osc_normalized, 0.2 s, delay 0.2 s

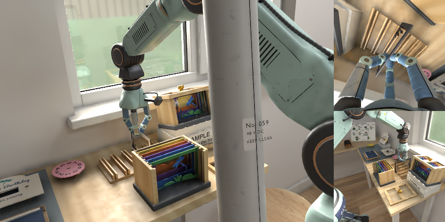R 502 268 111, 2 -2 -100, -33 95 -3, 0, tips 0 -9 146, 6 5 146, -5 4 146. Base. Camera -315 333 461, 92 -19 -33, -22 -97 -6

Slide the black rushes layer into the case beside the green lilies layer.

[-0.005, 0.000, 0.184, 0.000, 0.000, 0.000, 0.92, 0.000, 0.000, 0.000, 0.000, 0.000, 0.000, 0.000, 0.000, 0.000, 0.000, 0.000, 0.000]
